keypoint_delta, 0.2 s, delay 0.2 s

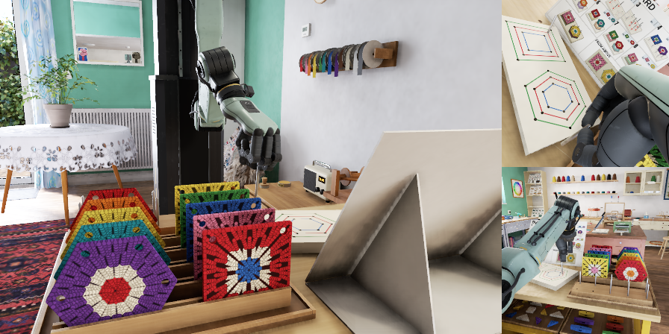R 18 172 778, -1 100 1, 71 2 -71, 0, tips 22 44 128, 25 66 131, 8 52 85, -13 49 76. Camera 304, 0 20 98, 100 -2 0

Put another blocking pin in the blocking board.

R618505466501501504506500496t500502500i500498500m500500500r500500500
